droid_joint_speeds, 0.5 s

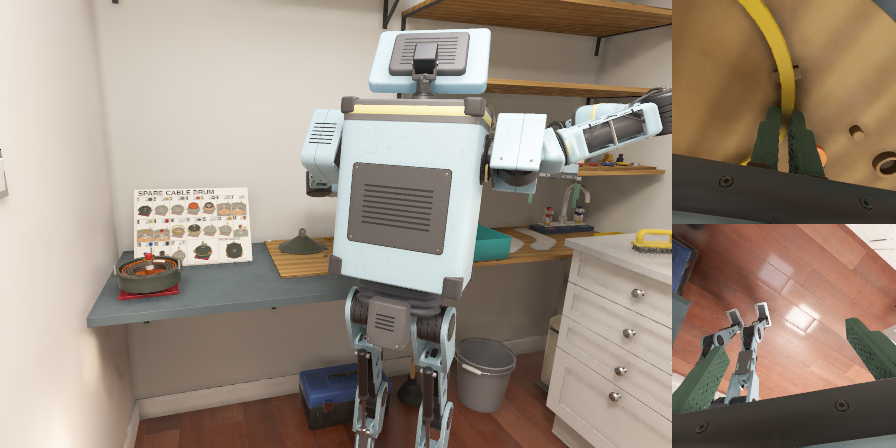R joints -20 116 29 126 108 -77 46, 326 -348 1117, 0 0 -100, 0 -100 0, 110. L joints 65 36 -73 71 67 -79 6, 514 288 834, 0 0 -100, -45 -89 0, 10. Torso joints 519. Base. Camera -1114 -288 1359, 88 41 -25, 43 -90 3

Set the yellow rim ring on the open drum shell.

[0.00, 0.00, 0.00, 0.00, 0.00, 0.00, 0.00, 0.00, 0.03, 0.30, 0.10, 0.50, 0.07, -0.22, 0.29, 1.00, 0.000, 0.000, 0.000, 0.000]
